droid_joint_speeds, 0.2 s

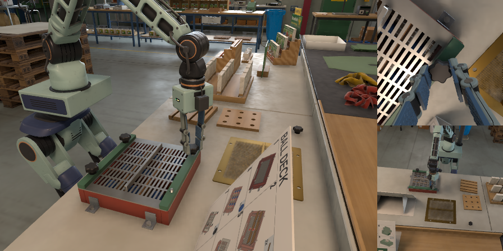R joints 28 42 19 87 -16 53 -147, 570 -143 95, 1 0 -100, 60 80 1, 31. Torso joints 339. Base. Camera 767 -768 500, -28 84 -46, 95 32 0

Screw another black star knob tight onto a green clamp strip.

[0.02, 0.00, 0.01, 0.01, 0.01, -0.01, -0.02, 1.00, 0.000, 0.000, 0.000, 0.00]
